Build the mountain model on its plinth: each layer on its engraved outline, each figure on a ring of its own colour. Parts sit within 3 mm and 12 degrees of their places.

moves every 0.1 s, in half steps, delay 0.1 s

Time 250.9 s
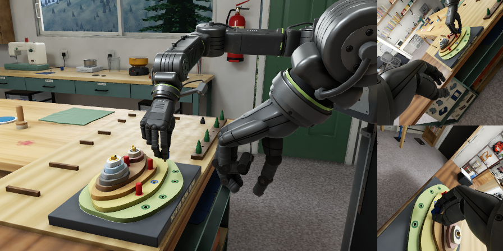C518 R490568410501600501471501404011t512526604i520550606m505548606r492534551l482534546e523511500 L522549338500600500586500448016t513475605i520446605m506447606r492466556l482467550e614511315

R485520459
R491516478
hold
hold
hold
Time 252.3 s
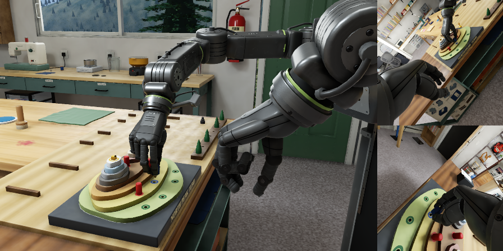C518 R486572400500600500471500404011t512526604i520550606m505548606r492534551l482534546e522514490 L522549338500600500585500448016t513475605i520446605m506447606r492466556l482467550e614511315

hold
hold
R500500503498506499500
R500500503498514499500
R500500503496518499500
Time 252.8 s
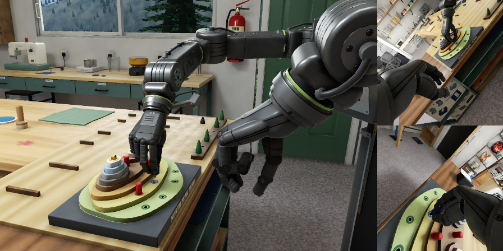C518 R486572401500600500469500405011t512526604i520550606m505548606r492534551l482534546e522514490 L522549338500600500585500448016t513475605i520446605m506447606r492466556l482467550e614511315

R499500504496520499500
R499500504496520499500
R499502504498520499500
R500502503498518499500
R502504501498516499500
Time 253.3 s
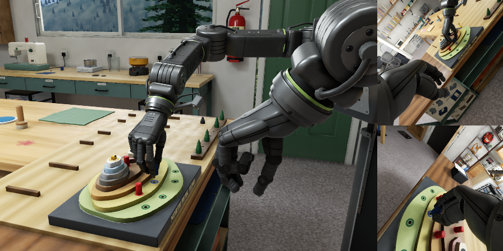C518 R486573401501600497455498410011t512526604i520550606m505548606r492534551l482534546e522512491 L522549338500600500585500448016t513475605i520446605m506447606r492466556l482467550e614511315

R502508501
R502512504e500498493
R502514504e501502496
R500512503
R502510501
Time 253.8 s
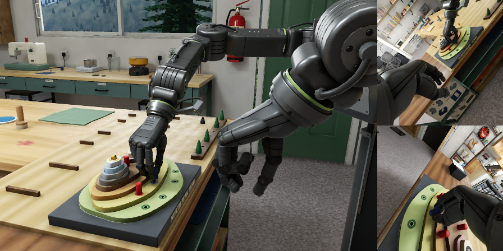C518 R486575401501600497450498413011t512526604i520550606m505548606r492534551l482534546e522511490 L522549338500600500586500448016t513475605i520446605m506447606r492466556l482467550e614511315

hold
hold
R502500504
hold
hold
